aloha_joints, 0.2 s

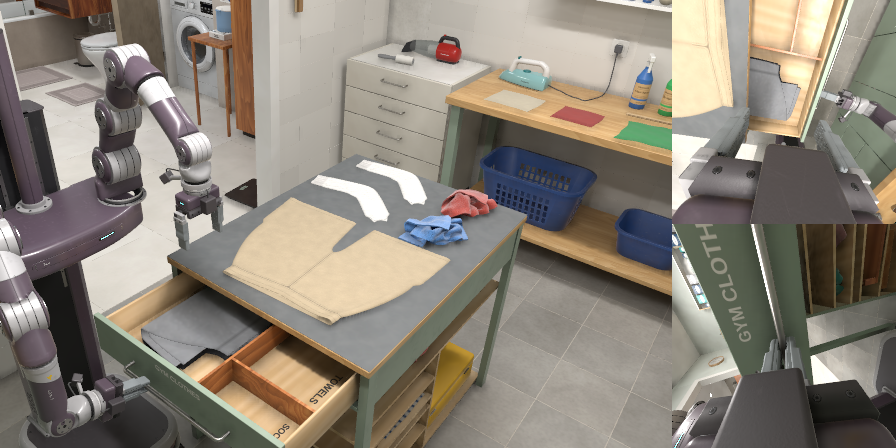R joints 12 89 39 50 -99 -75 92, 384 -39 736, 6 96 -26, 0 -26 -97, 10. L joints -6 19 -2 108 0 55 6, 434 151 1122, 0 0 -100, 0 -100 0, 94. Torso joints 759. Base. Camera 1401 -632 1911, -50 69 -52, 79 61 4
[-0.101, 0.328, -0.028, 1.887, 0.001, 0.955, 0.101, 1.00, 0.208, 1.545, 0.675, 0.867, -1.725, -1.317, 1.610, 0.10, 0.759, 0.000, 0.000, 0.000]

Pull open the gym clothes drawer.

[-0.102, 0.327, -0.026, 1.891, -0.001, 0.949, 0.103, 1.00, 0.265, 1.550, 0.669, 0.865, -1.769, -1.329, 1.623, 0.06, 0.760, 0.000, 0.000, -0.001]
